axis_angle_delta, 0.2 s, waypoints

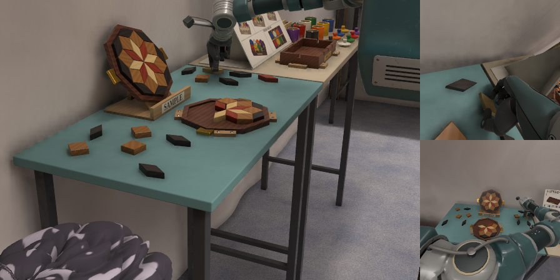R 632 -498 7, 0 0 -100, 51 -86 0, 12, tips 17 26 107, 18 63 108, 6 44 75, -10 41 66, -21 39 60. Base. Camera -24 1041 479, 37 -85 -39, -92 -40 1

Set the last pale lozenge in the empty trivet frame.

position: 0.0 0.0 0.0; gripper: 1.0; thumb: 0.0 0.2 0.0; index: 0.0 -0.2 -0.1; middle: 0.0 0.0 -0.1; ring: 0.0 0.0 0.0; little: 0.0 0.0 0.0
base: 0.0 0.0 0.0
